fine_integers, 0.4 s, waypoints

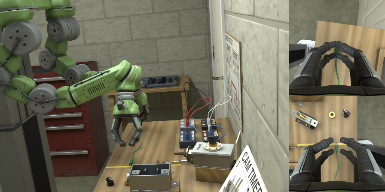R 404 -219 93, -1 -39 -92, -100 1 0, 16, tips 18 -16 146, 18 16 147, -18 16 146, -18 -17 147. L 396 156 60, -1 44 -90, 100 9 4, 0, tips 18 4 147, 18 -6 147, -18 -10 147, -18 6 146. Base. Camera 649 -1298 544, -15 96 -25, 99 12 -10
40411,-21936,9311,19879,-20059,4053,1602,1842,-1597,14625,1842,1606,14659,-1842,1637,14626,-1842,-1662,14690,39618,15625,5975,-18748,-20711,-4689,0,1842,403,14671,1842,-625,14713,-1842,-999,14655,-1842,611,14636,0,0,0

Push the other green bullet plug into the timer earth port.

40497,-20803,7932,18108,-18247,6431,1607,1842,-1605,14625,1842,1616,14655,-1842,1732,14694,-1842,-1652,14694,39645,14693,6550,-19805,-22831,-1856,0,1842,-1095,13873,1842,1560,13518,-1842,1092,13644,-1842,-1352,13641,3,-2,1
